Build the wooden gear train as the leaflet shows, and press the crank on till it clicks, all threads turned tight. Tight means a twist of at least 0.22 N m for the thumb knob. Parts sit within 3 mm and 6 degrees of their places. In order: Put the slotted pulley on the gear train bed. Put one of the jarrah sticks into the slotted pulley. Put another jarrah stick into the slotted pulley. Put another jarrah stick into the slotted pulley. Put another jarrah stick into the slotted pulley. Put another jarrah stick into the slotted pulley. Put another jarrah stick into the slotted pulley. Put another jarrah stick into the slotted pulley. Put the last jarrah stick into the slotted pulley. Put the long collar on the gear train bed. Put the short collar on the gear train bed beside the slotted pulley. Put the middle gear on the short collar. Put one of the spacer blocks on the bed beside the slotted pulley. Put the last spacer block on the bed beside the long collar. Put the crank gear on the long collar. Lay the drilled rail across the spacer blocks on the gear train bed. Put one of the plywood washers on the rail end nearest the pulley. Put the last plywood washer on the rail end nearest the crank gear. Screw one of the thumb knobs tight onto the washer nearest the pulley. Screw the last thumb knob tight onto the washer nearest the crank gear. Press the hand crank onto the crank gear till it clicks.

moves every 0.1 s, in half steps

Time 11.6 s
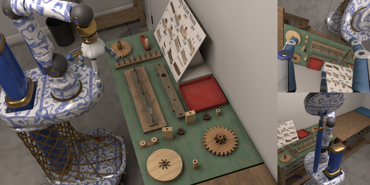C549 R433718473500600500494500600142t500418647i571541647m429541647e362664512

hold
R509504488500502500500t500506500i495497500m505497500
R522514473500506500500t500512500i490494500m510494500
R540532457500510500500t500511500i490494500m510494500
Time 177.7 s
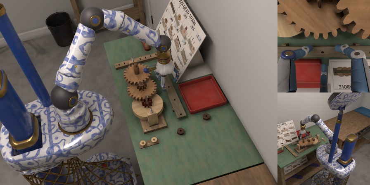C549 R495800520499600500529500596069t500458647i537521646m463521647e430688512

R500534500
hold
R498500501
hold
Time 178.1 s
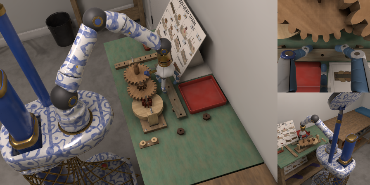C549 R495803520499600500529500596069t500458647i537521646m463521647e432690513

hold
hold
R500514500
R500526500t500503500i498499500m502499500
R500522500t500509500i493496500m507496500
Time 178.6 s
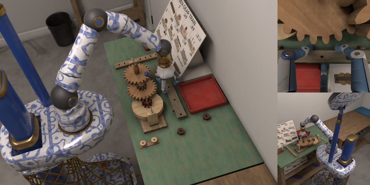C549 R495806521499600500529500596068t500458647i536521646m463521647e433691514

Rt500512500i490494500m510494500
Rt500511500i490494500m510494500
Rt500501499i499500499m503498499
Ri500502499m504497498
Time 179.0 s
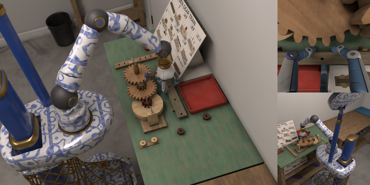C549 R495807521499600500529500596054t500466647i529516647m466520648e434692514

Ri501503499
Rt500501499i500503500
Ri499503500
hold
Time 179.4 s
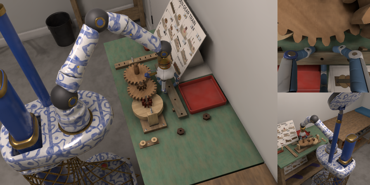C549 R495807521499600500529500596057t500465646i531517646m466520647e434692514

hold
R500466500e483488500
R499432498
R490404497
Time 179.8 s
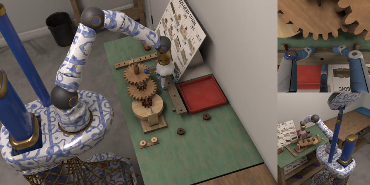C549 R495798520500600501529500596057t500465646i531518646m466520647e431689513

R481394494
R460398490
R438406484
R419422478
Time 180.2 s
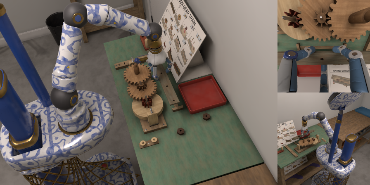C549 R485777518500600501529499596057t500465646i531518646m466520647e418676504

R406438475500502500500e417444430
R401448474
R404458475
R430486480
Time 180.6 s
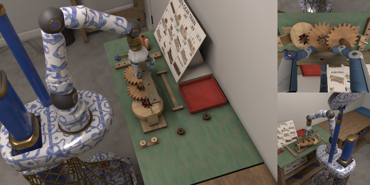C549 R466768513501600502529498596057t500465646i531518646m466520647e402665486

R459512488
R483516498
hold
hold
hold
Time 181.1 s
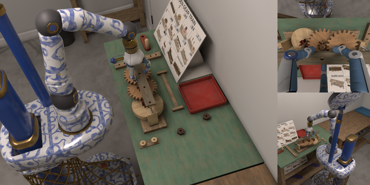C549 R462770512500600501529499596057t500465646i531518646m466520647e400664482

R500508500
R499516498
R497520500
R497520500
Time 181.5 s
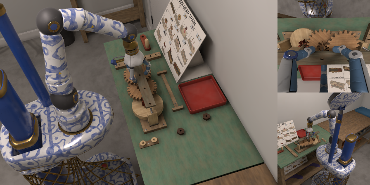C549 R462773512500600501529499596057t500465646i531518646m466520647e401665483

R499518498
R502514499
R500512500
R500512500
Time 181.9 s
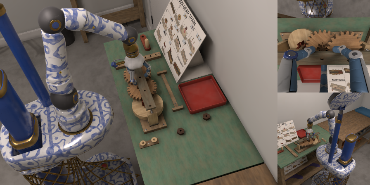C549 R462776512500600501529499596057t500465646i531518646m466520647e402666486

R500514500
R500514500
hold
hold
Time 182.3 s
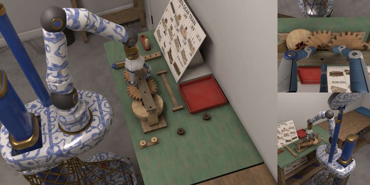C549 R462779512500600501529499596057t500465646i531518646m466520647e402666488

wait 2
R501498502
R501500502
R500504500503500500500
hold
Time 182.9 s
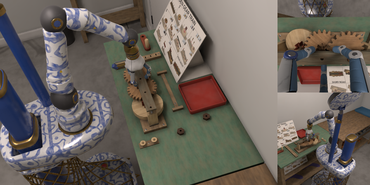C549 R462779512500600501529499596057t500465646i531518646m466520647e403666488

hold
hold
hold
R500510500
R500520500499500498500
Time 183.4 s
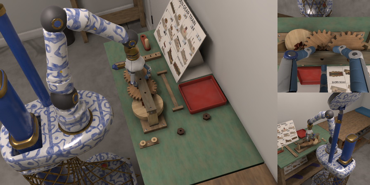C549 R462780512500600502529498596057t500465646i531518646m466520647e403666488

R500522500
R500520500
R499520498
R500518500
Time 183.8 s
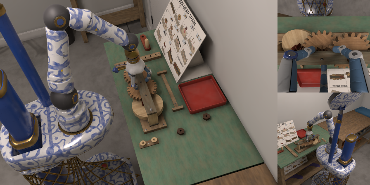C549 R462785512500600501529499596057t500465646i531518646m466520647e405668492

R500510500
hold
hold
R500500500
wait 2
Rt500500501i499501500m502498499
Rt500499500i500499500m500500501
Ri501501500m499501500
Rt500498500i502501500m499501500
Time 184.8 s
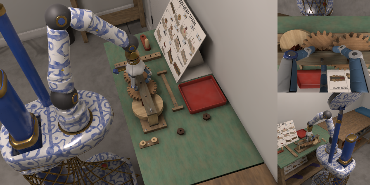C549 R462786512500600501529498596059t500464646i532518646m465521647e405668493

Rt500498500i503502500m498501500
Rt500497500i503502500m498501500
Rt500497500
Rt500496500i502502500m500500499
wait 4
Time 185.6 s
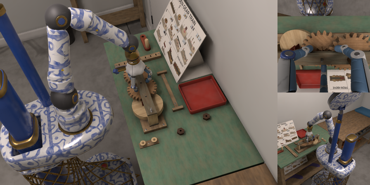C549 R462786512500600501529498596066t500459646i535521646m464521646e405668493

R500472500i501500501
R501442494
R505422476
R510424453t500502501i497499500m502499501
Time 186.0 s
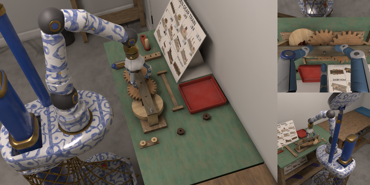C549 R462776510501600502529498596067t500459646i536521647m464521646e402665484

R516452428t500508501i492496500m507496501
R519486406t500512500i489494499m510494500
R522508396497500502500t500513500i489493500m511494500
R522514393t500503499i497498499m503498499
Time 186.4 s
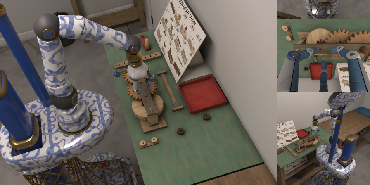C549 R467771490500600502529498596042t500472647i525515647m474515647e400664474

R522516393t500504499i496497499m505497499
R522516393t500502500i497498500m503498500e520506517
R524516395497498500500t500503499i497498499m503498499e530508527
R523520398t500503499i497498499m503498499
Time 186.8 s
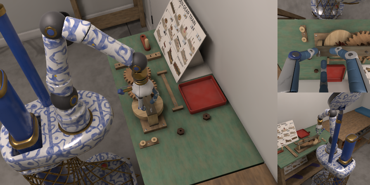C549 R471775468500600502528498596036t500474646i522513646m477513646e405665477

R522532399t500500501i499500500m501500500
R519546406t500501500i498499500m502499500
R517564422t500501500i498499500m502499500
R513578438t500499500i501501501m500500501
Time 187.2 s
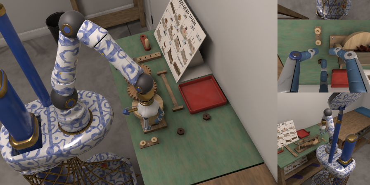C549 R475786450500600501528499596032t500475646i520512646m479512646e420669481

R510580460497500500500t500499501i502501501
R503574478e565536504
R501566492m499500500
R500556497
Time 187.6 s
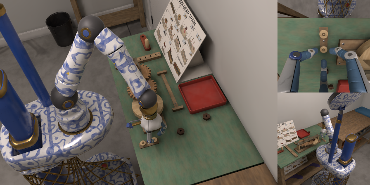C549 R476801446499600500528500596035t500474647i522513646m478513647e434677482

R500532500
hold
hold
hold
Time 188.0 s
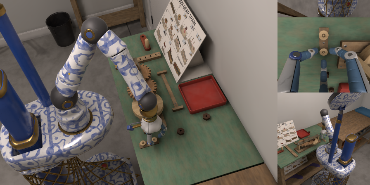C549 R476803446500600500528500596035t500474647i522513646m477513646e437679481

R502514499
R502526499t500503500i498499500m502499500
R501522502t500509500i493496500m507496500
Rt500502499i498499499m502499499
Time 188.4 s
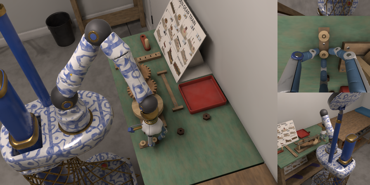C549 R476807446500600500528500596026t500480647i519511647m481511647e440680481

Rt500505498i494496498m506496498
Rt500505500i497498500m503498500
Rt500503501
Rt500499500i499500500m501500500
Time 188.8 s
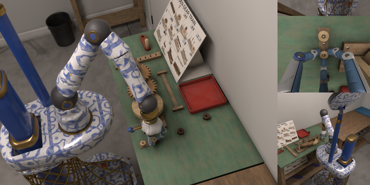C549 R476807446500600500528500596022t500482647i517510647m483510647e440680481

Rt500502498i494497497m506497497
Rt500506496i491495495m510495495
Rt500507496i491495495m509495495
hold
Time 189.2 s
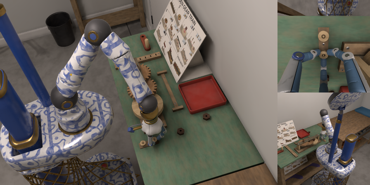C549 R476807446500600500528500596020t500482645i516509645m484509645e440680481

hold
Rt500506498m508496496
hold
hold
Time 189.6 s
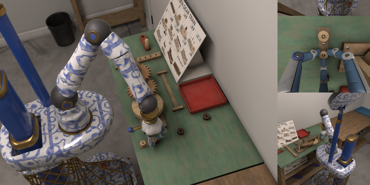C549 R476807446500600500528500596020t500481646i516509645m484509645e440680481

R500468500
R500434500
R498406501e436462511
R499396506e426460508
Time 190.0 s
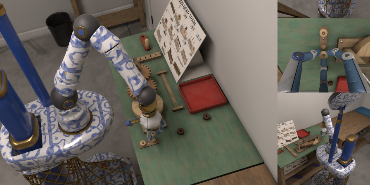C549 R476793446500600500528499596020t500481646i516509645m484509645e431675482

R500396530
R498408554
R498430581501500502500
R500454593
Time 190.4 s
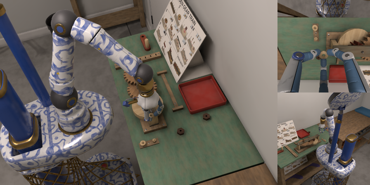C549 R476777456501600501528499596020t500481646i516509645m484509645e414667481

R499488578
R498512551
R500516523
R499506506
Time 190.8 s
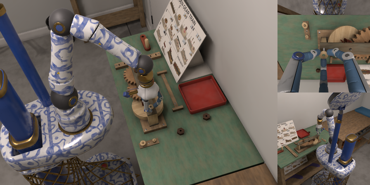C549 R476777468500600500528500596020t500481646i516509645m484509645e411667483

hold
hold
R501506502499500498500
R501512502497500500500i493495496
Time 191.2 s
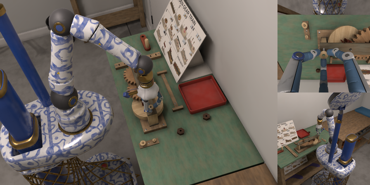C549 R476777468500600500528500596020t500481646i516509645m484509645e411667483

R501516502
R500518500
R500522500
R500524500e516510518
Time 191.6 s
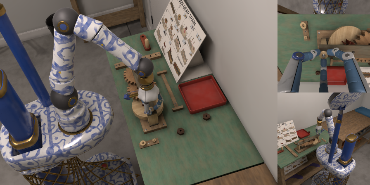C549 R476781468500600500528501596020t500481646i516509645m484509645e414668485

R500516500
R500506500
hold
hold
Rt500505498i494497498m506497498
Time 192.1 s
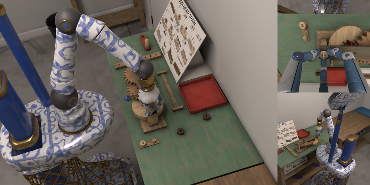C549 R476783468500600500528500596020t500481646i516508645m484509645e416669487

Rt500502499i498499499m502499499
Rt500499500i501500500m499500500
Ri501500500m499501500
Rt500498500i502501500m498501500
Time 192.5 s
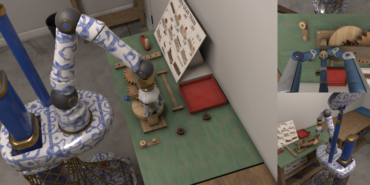C549 R476783468500600500528500596023t500480646i517509645m483509645e416669487

Rt500498500i502501500m498501500
Rt500497500i503502500m498502500
Rt500498500m498501500
hold
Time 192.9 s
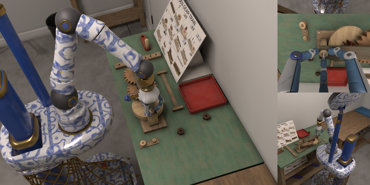C549 R476783468500600500528500596028t500477646i519510645m481511645e416669487

hold
hold
R500474500
R498454494
R484466469t500499500m499501500
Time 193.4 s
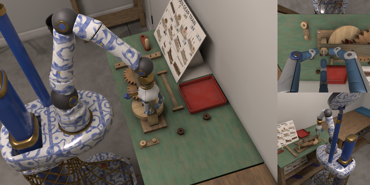C549 R476780468500600500528500596030t500477646i520511645m480511645e412668485

R472496443t500498500i502501501m498502501
R465524426i502502501
R463540420
R464554425t500499501
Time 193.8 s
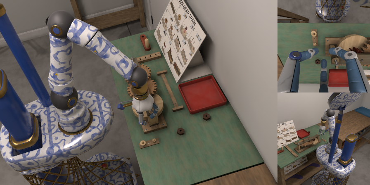C549 R469782454500600500528500596034t500475646i522512646m478513646e412667479

R469564436500500500500
R477572452m499500500e568524504
R483574468
R492564483
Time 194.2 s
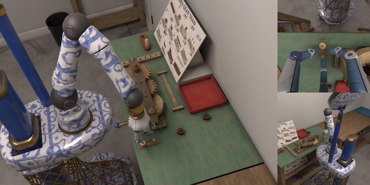C549 R464794444500600501528499596035t500474647i522513646m478513646e425671479

R495552494
R499530498500500500500
hold
hold
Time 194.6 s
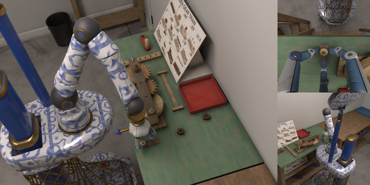C549 R463804443499600501528500596035t500474647i522513646m478513646e432674477

hold
hold
hold
R500514500
R500526500t500504499i499499500m502499500
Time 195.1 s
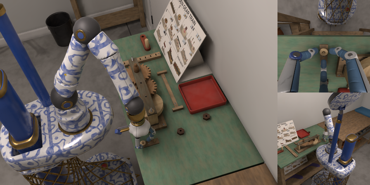C549 R463804443500600501528500596035t500474647i522513646m478513646e432675477

R500520500t500506499i494496500m507496500
R500506500t500505500i491495501m509495501
Rt500504500i496498500m504498500
Rt500504500i498499500m502499500
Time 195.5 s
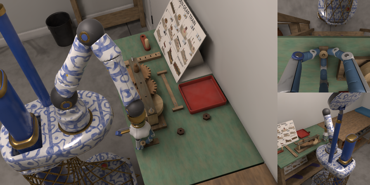C549 R463807443500600501528500596023t500480647i517510647m483509647e434676476

Rt500503499i496498498m505498498
Rt500505497i491495495m509495495
Rt500508496i487493493m513493493
Ri488493494m511493494
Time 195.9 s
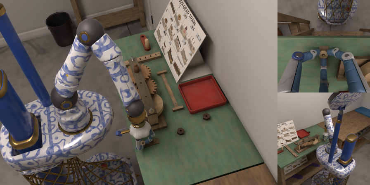C549 R463807443500600501528500596020t500481646i515510646m485508646e434676476

R500500500i490493495m510495495
hold
hold
R500470500
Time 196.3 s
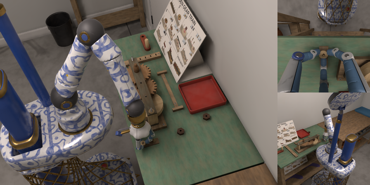C549 R463807443499600501528500596020t500481646i516509646m485508646e435676476

R500438503
R500412513e419462518
R499402526e403460510
R498406547
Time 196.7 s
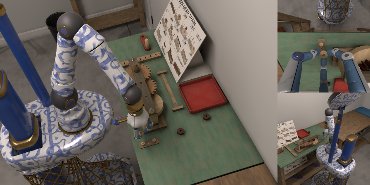C549 R463788447500600501528499596020t500481646i516509646m485508646e419669478

R493420568
R492442586
R492460599
R490474607
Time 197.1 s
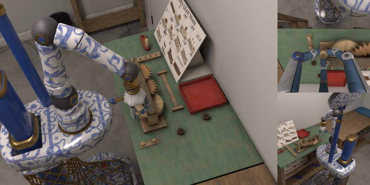C549 R462777465500600500528500596020t500481646i516509646m485508646e400663469

R490480610
R490484610i491493495m509495496
R491486612
R491486612
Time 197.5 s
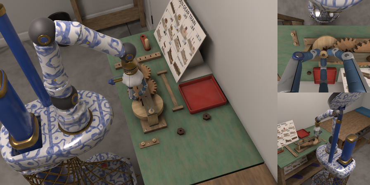C549 R460774485500600499528501596020t500481646i516509646m485508646e398663468

R490486610
R490486610
R490486610503500500500
R491486612
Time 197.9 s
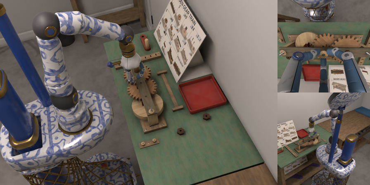C549 R459771507500600499528501596020t500481646i516508646m485508646e399664476

R490486613
R490486610
R490486610e499516566
R490486610e497518570
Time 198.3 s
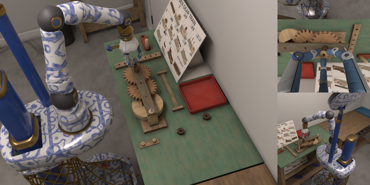C549 R457768533500600499528501596020t500481646i516508646m485508646e400666489

R490492607e499522568
R492512596
R493534578
R496546548
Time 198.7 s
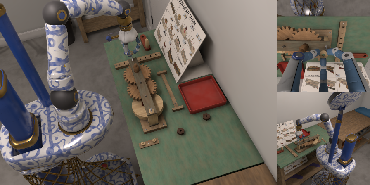C549 R455771551499600499528501596020t500481646i516508646m485508646e400671503

R499546518
R500530503
hold
Rt500508496i489495495m510496496
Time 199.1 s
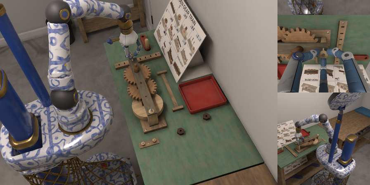C549 R455777552499600500528500596020t500481646i516508646m485508646e401674507

hold
R502500499
R502506499502500499500
R500512500
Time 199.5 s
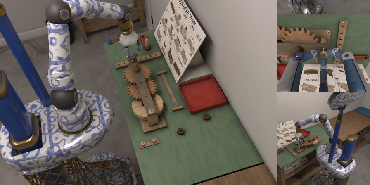C549 R455777552500600500528500596020t500482645i516509646m484508646e401673507

R500516500
R500518500
R500522500
R500526500
